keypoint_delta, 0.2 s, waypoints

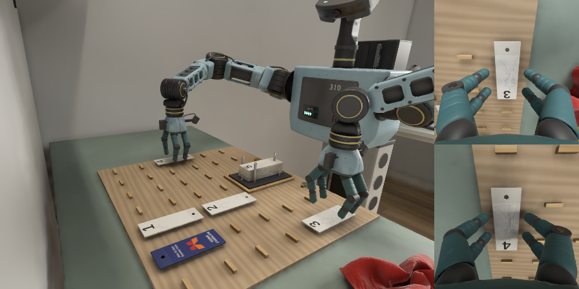R -136 317 860, 0 100 0, 54 0 -84, 55, tips 19 -36 131, 19 36 131, -19 36 131, -19 -36 131. L 269 298 522, 0 100 0, 54 0 -84, 55, tips 19 35 131, 19 -36 131, -19 -35 131, -19 36 131. Base. Camera 357, 1 31 95, 100 -3 0

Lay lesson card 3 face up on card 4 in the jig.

R501516499505500491492501512t500507500i500493500m500493500r500507500 L500501500503499494499499502t500500500i500500500m500500500r500500500 B500501500
